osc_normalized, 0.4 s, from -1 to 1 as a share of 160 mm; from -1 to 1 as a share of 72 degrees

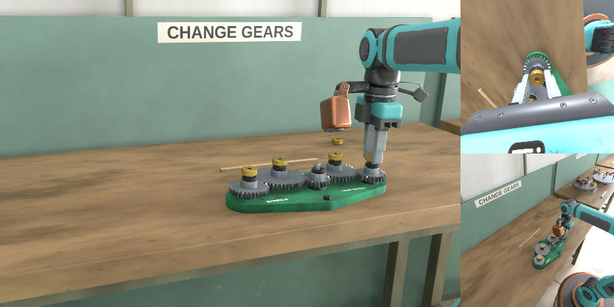R 401 -139 78, 0 0 -100, -96 29 0, 29. Base. Camera -344 660 408, 82 -49 -30, -51 -86 2

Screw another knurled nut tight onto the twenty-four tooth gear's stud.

[0.000, 0.000, -0.002, -0.001, 0.000, -0.641, 0.99, 0.000, 0.000, 0.000]
